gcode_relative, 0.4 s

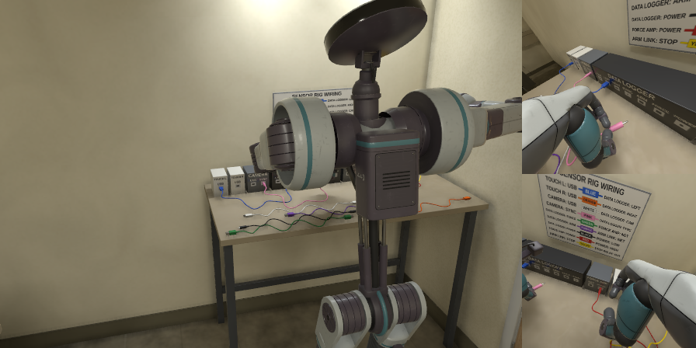R 725 -450 216, 2 27 -96, 100 -8 0, 11, tips 24 36 133, 26 80 135, 9 54 92. L 759 -190 76, 18 -24 -95, -43 -89 15, 0, tips 24 -46 133, 27 -70 135, 9 -55 79. Base. Camera -950 515 817, 91 -21 -36, -23 -97 -2

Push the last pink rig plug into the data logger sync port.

T1 G91 G1 X0.0 Y0.0 Z0.0 A0.0 B0.0 C0.0 S11.2
T2 G91 G1 X20.2 Y30.7 Z-9.1 A-1.5 B0.5 C15.2 S0.4
